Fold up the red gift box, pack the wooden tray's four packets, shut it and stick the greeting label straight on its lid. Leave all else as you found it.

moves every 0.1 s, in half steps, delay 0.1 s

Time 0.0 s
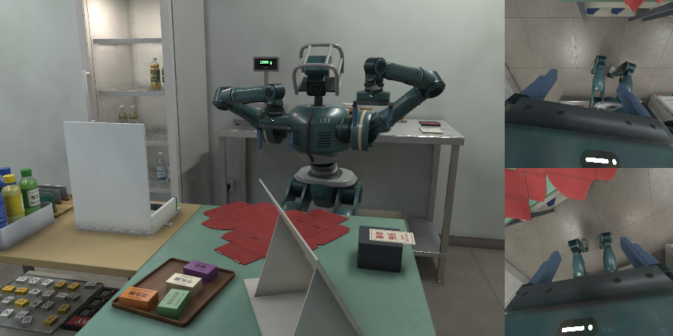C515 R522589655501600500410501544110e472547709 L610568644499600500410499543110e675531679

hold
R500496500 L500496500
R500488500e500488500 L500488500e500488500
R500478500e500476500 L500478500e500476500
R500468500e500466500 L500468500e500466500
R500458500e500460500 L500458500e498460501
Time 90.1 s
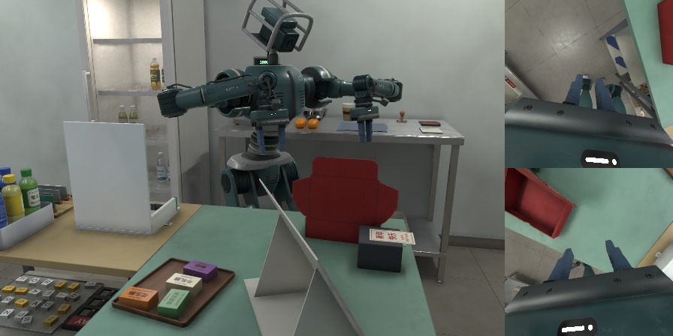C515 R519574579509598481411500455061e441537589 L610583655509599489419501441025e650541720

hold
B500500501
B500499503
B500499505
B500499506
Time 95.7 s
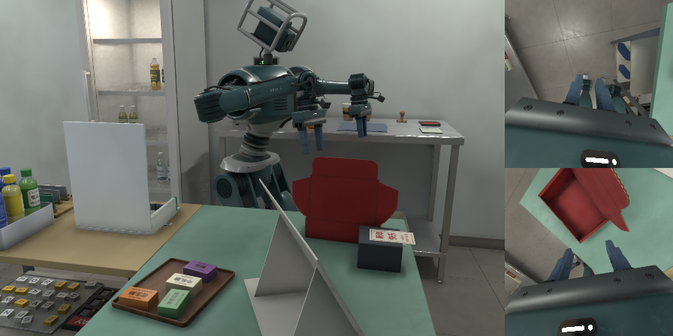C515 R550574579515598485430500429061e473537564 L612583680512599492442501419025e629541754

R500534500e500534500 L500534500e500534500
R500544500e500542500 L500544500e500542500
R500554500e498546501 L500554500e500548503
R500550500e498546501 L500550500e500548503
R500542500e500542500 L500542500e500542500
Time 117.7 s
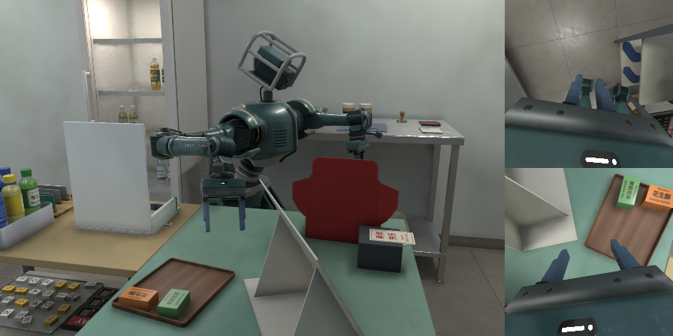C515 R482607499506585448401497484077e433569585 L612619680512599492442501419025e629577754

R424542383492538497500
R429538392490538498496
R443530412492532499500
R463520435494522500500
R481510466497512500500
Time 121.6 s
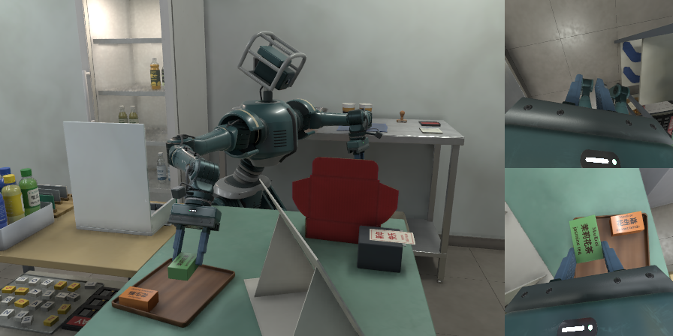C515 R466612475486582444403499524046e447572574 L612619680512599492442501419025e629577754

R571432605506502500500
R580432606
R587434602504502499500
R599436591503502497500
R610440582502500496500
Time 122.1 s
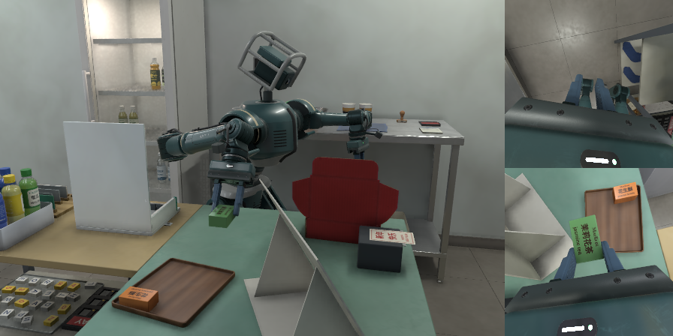C515 R487593503485583446403499526046e440570579 L612619680512599492442501419025e629577754

R619442575499500496500
R624446568499500496500e587502454
R615454557499498496500e590494460
R597464543496498495500e574480473
R588468535e561464482
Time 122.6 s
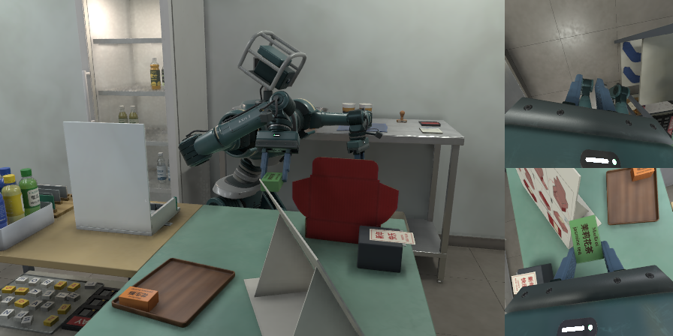C515 R518578521489583445403504525046e460570568 L612619680512599492442501419025e629577754

R598464537496498495500e568444487
R619458541493498495500e589438490
R633456542492498494500e607440496
R639458542494498492500e606428510
R637462541492498491500e601414526
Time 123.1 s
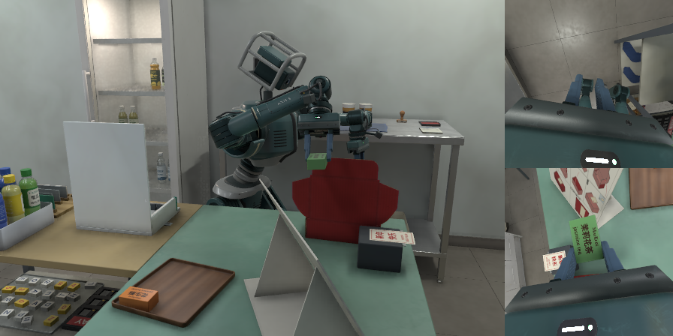C515 R550568532493581441403509524046e483556564 L612619680512599492442501419025e629577754

R636462539491498492500e605420539
R637468541492498491500e616448543
R640476544494498492500e624472549
R635496550493498495500e622490556
R629516558495500497500e617504563
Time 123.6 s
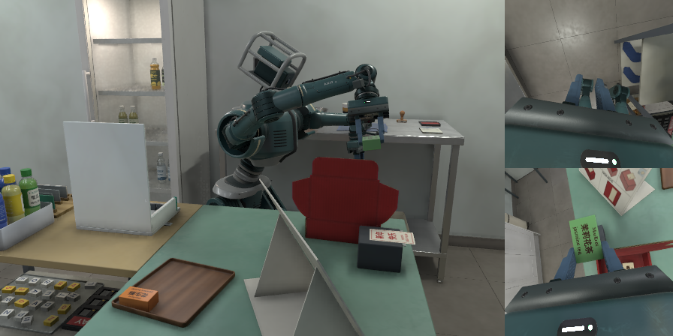C515 R592560545499577436404517522046e521538579 L612619680512599492442501419025e629577754

R590554560498502501500e585520544
R535596557504504505500e538538507
R484622546506504508500e496542477
R448624534509506511500e473530465
R431622530510506512500e464516467
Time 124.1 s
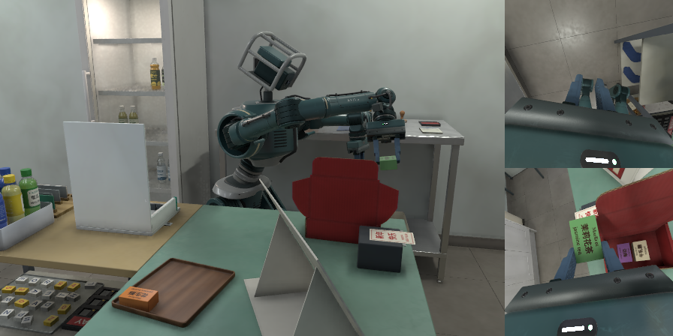C515 R600581559493577437404513526046e531544582 L612619680512599492442501419025e629577754

R427622528510508512500e467520470
R433620526510508512500e477536473
R443614522509506511500e485546476
R462602514e493546482
R484588506e503540492
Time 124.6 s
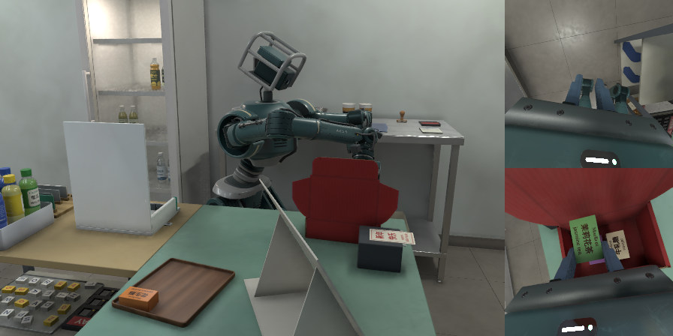C515 R583614566482581444405500532046e524553574 L612619680512599492442501419025e629577754

R497564503
R501536502
R502514499
hold
hold
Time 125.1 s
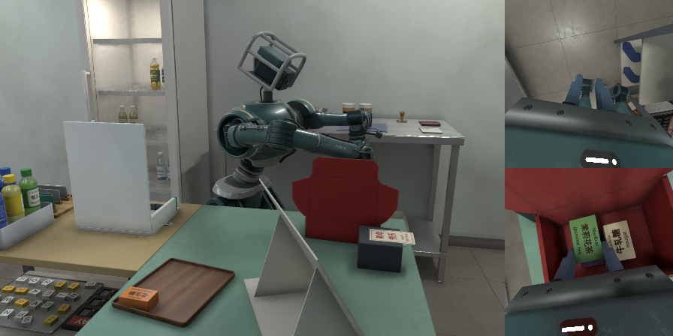C515 R582626566481581444405500532046e525560573 L612619680512599492442501419025e629577754

hold
hold
hold
R498496501
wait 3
R500502500
R500506500501500502510
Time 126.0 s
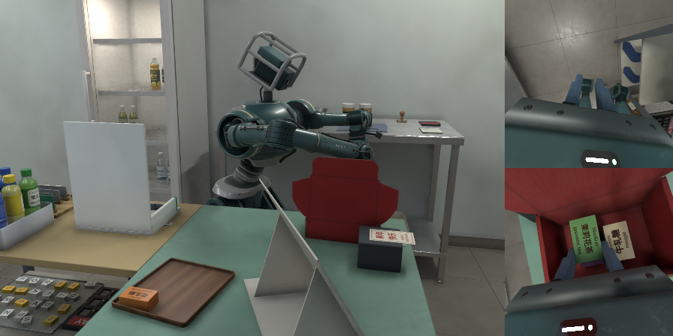C515 R582626566482581444405500532046e524560573 L612619680512599492442501419025e629577754

hold
R500502500500500500510
hold
R500496500
R500476500
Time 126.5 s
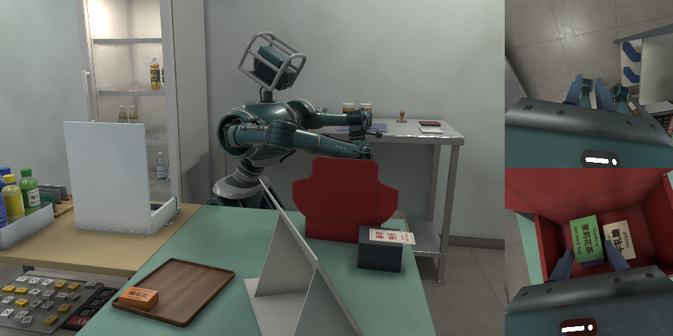C515 R582626566481581445405500532058e525560573 L612619680512599492442501419025e629577754

R502450499
R511416491497500497500
R523386481494500492500e492448509
R536368469491500487500e496438517
R549362458487500482500e503442521
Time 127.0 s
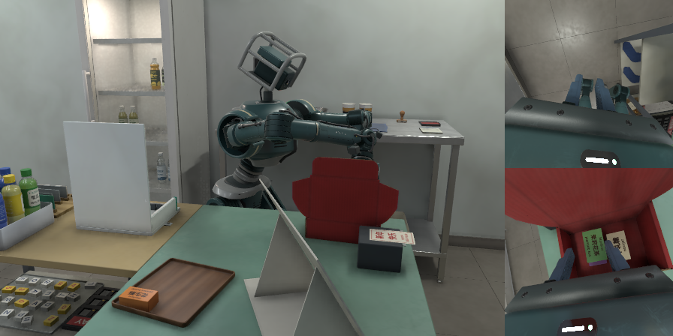C515 R584609564484580443405503532058e523552574 L612619680512599492442501419025e629577754

R552360453486500480500e506448526
R542360448486500480500e502452524
R505370438486500483500e478456511
R462386427488500486500
R414420424492500494500
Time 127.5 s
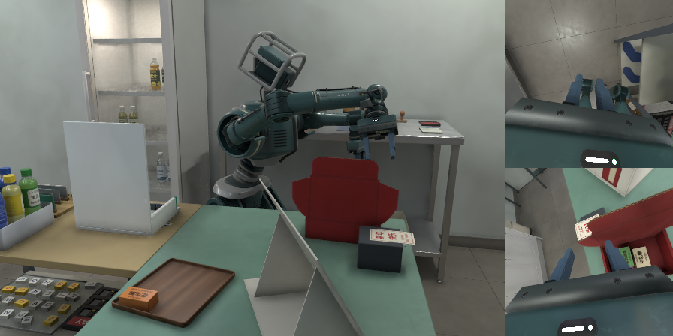C515 R594570550497575433408523531058e521538579 L612619680512599492442501419025e629577754

R379454430
R363482435498498504500e371510463
R358500442501498507500e370520471
R355512447502500509500e374536479
R353518452502502509500e379548488
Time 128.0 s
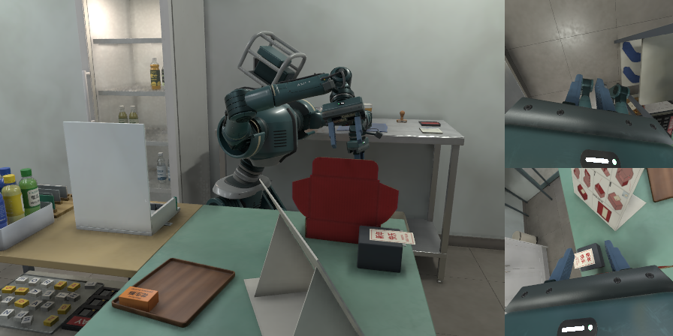C515 R561558531498572431407525528058e490538570 L612619680512599492442501419025e629577754

R353522452503500510500e384558497
R355526453506500510500e392564506
R356530455505500509500
R356530455503500510500
R358532453503500510500
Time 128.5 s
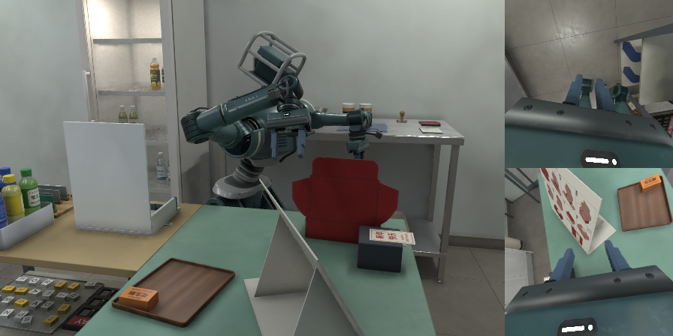C515 R521565518493574433406517528058e459555570 L612619680512599492442501419025e629577754

R361536451503502510503
R364540448503502510500
R365542447505500509506
R368546444504500507500e467558529
R373552440502500509506e477554525
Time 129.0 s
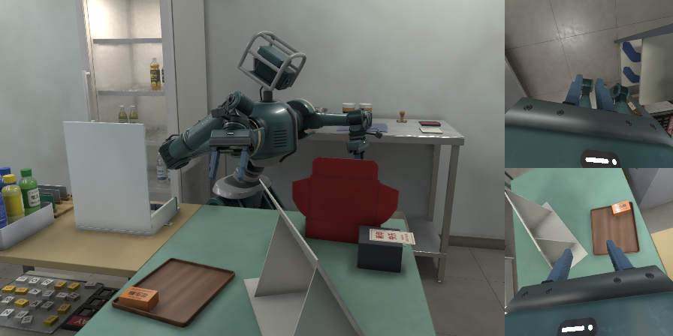C515 R478577503486576436404506529064e440580580 L612619680512599492442501419025e629577754

R382560435502500509500
R391568430502500506509
R407580425501500504500
R426590419500500503512
R440600414501500502500e519480479
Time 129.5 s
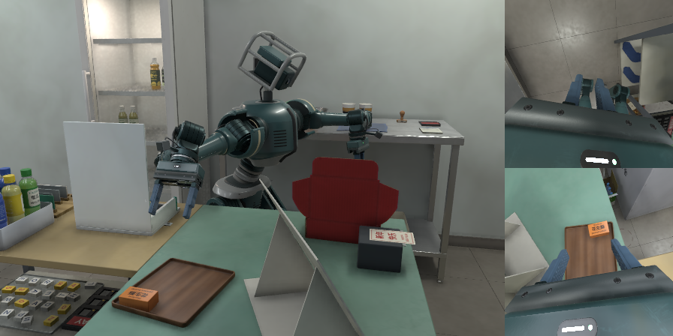C515 R450594486482576438404501529079e437585583 L612619680512599492442501419025e629577754

R451602415500500500509
R463582432
R473554452500502500500
R487524472
R498502488497500500500
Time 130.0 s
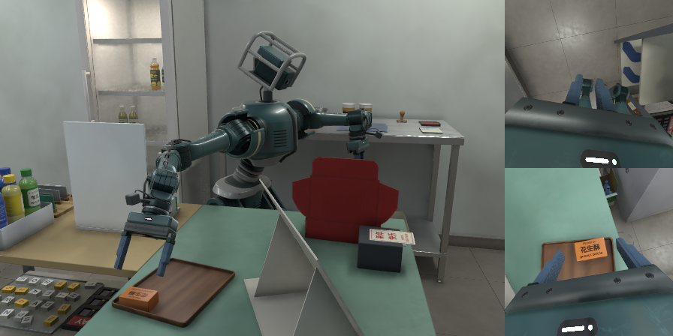C515 R438619468481577440404499529096e445575576 L612619680512599492442501419025e629577754

hold
hold
R502498499
hold
R501508502500502500496
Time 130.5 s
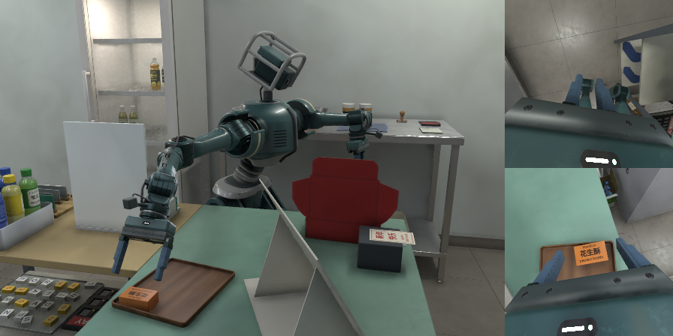C515 R437619466481577439404500529096e446573575 L612619680512599492442501419025e629577754

R505522506
R505536509500500500496
R505546509500500500500
R504544507500502500496
R503534503
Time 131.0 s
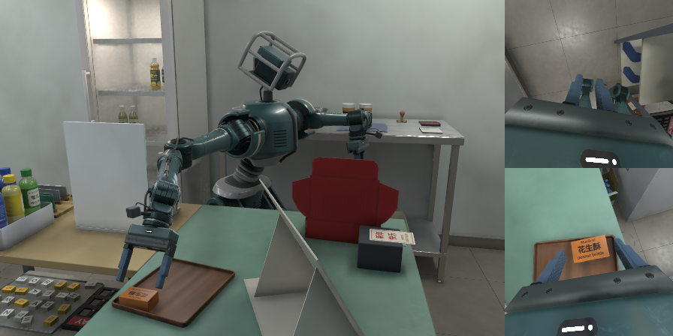C515 R438626468481577439404500530089e445575576 L612619680512599492442501419025e629577754

R502520499500500500496
R500508500
hold
hold
R502500499500500500496
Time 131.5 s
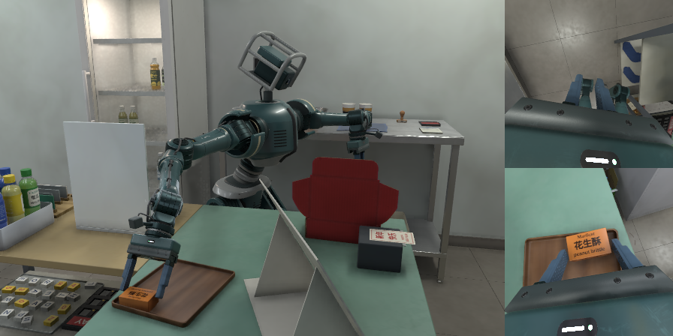C515 R438631468480577439405500530081e445575575 L612619680512599492442501419025e629577754

hold
R500498500500500500496
hold
R500500500500500500496
hold
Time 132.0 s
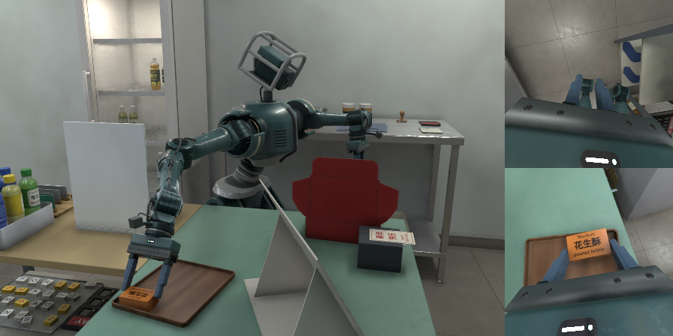C515 R439631468480577439405500530074e445575575 L612619680512599492442501419025e629577754

R500500500500500500496
hold
hold
R500500500500500500506
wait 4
R497498500
hold
hold
hold
R500480500
R504454502
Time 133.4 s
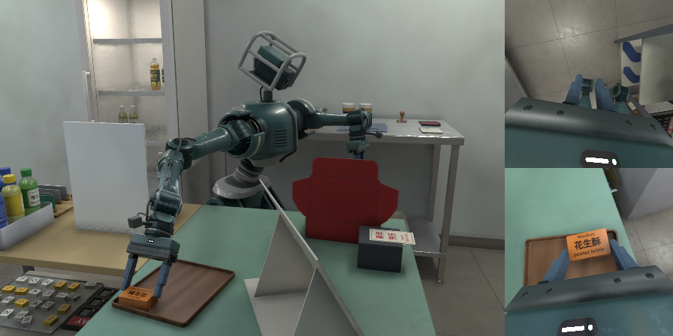C515 R438631468480577439405500530073e445575575 L612619680512599492442501419025e629577754

R516420507502498499500
R529394515
R550380528502498499500
R572380544503496500500
R588396567503488500500
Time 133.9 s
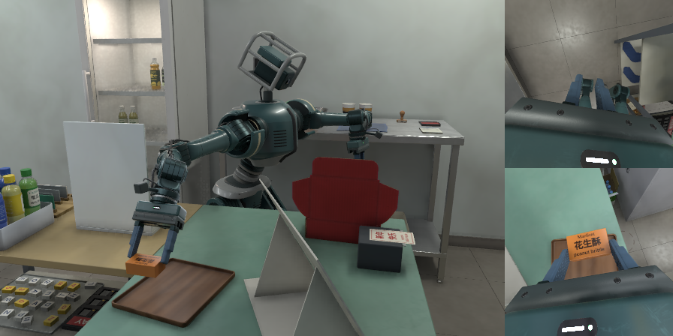C515 R445608472482578439404500529073e442577578 L612619680512599492442501419025e629577754

R595416587503478500500
R599434600503470500500
R601446609503466500500
R602454613502462499500
R602458616502460499500
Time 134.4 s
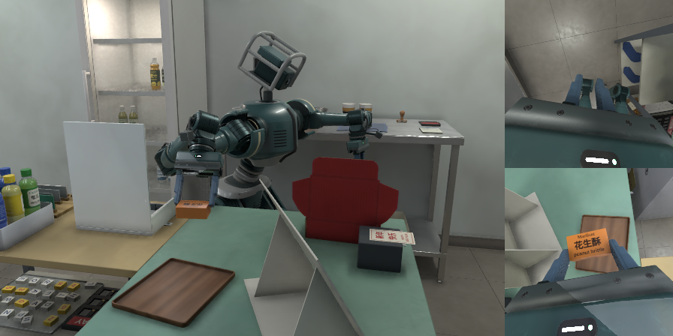C515 R470585495495578438400500508073e437582582 L612619680512599492442501419025e629577754

R604464619503460500500
R605468620503458500500e509496492
R604470622503458500500
R604472622504456499500
R605478620504456499500
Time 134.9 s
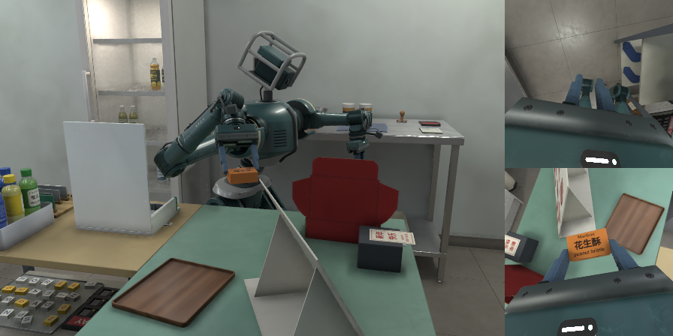C515 R498574528518578440404500471073e437582582 L612619680512599492442501419025e629577754

R608484618503454500500
R613494617503452500500
R617506613503452500500
R620526603502452499500
R621548589502452499500
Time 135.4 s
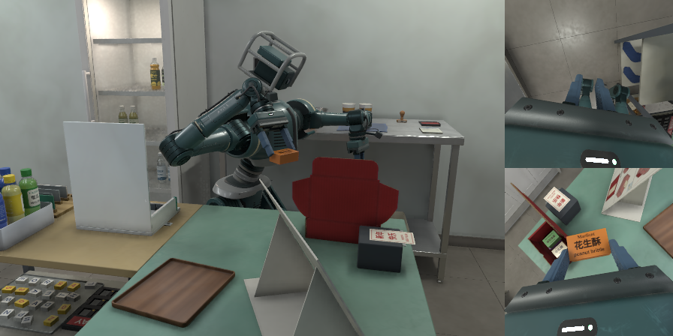C515 R530570562543578454428499431073e447567574 L612619680512599492442501419025e629577754

R612578560503454497500
R600604531503460497500e522490489
R585622504502466499500
R573626490500472497500
R561630488502476499500
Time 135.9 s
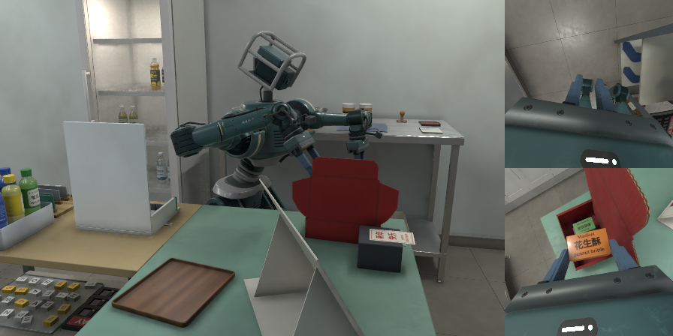C515 R556591571557577471455500411073e453564571 L612619680512599492442501419025e629577754

R548624488502480499500
R527606495502488499500
R508586501
R498558501
R498532501
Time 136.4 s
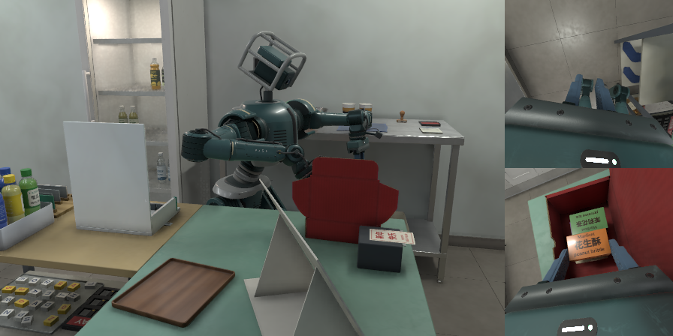C515 R567621569561576479468500405073e460567568 L612619680512599492442501419025e629577754

R498514501
hold
hold
R498508501501500502510
R498508501501500502509
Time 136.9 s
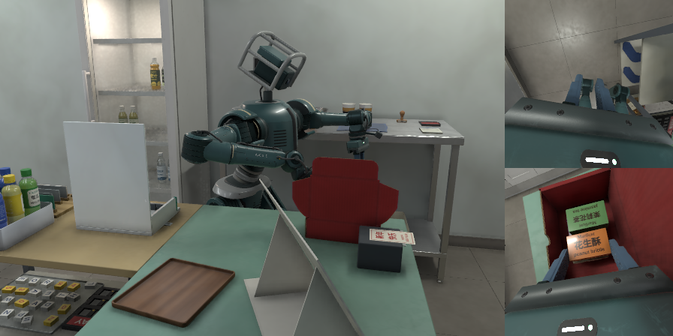C515 R567624569562576479468500405074e461568568 L612619680512599492442501419025e629577754

R501502502
R501494502
R500478500e497488503
R498462504501500502500
R495446522506506510500
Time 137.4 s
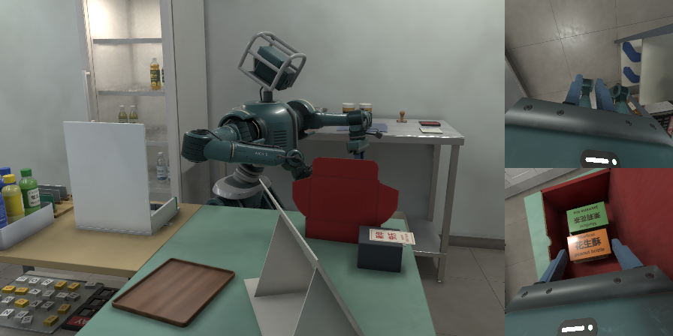C515 R566621569561576479468500405082e461567568 L612619680512599492442501419025e629577754

R490444543510512521500
R483460570514518532500
R478480588518524540500
R474490596521526543500
R476490595522524541500
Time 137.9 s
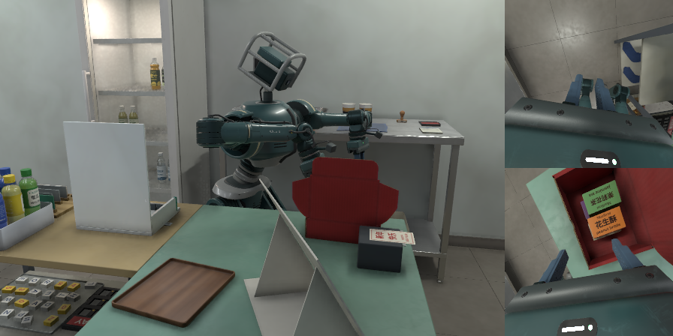C515 R562611586536592483453502411082e472556566 L612619680512599492442501419025e629578754

R480492578517520535500e576452506
R486494554512514526500e553462507
R492496528508508512500e529484507
R498500510503502503500
hold
